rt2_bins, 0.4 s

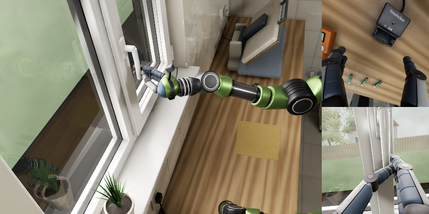R 922 81 712, 98 -3 18, -3 -100 -2, 0, tips 0 38 129, 12 34 155, -12 33 155. L 590 217 86, 7 0 -100, 39 -92 3, 126, tips 0 75 145, 12 -74 147, -12 -74 147. Camera 502 826 1368, 31 -66 -69, -94 -32 -12

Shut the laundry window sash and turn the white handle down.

0 130 99 127 128 128 128 255 128 128 128 128 128 128 128 128 128 127 132 128 128 128 128 0 128 128 128 128 128 128 128 128 128
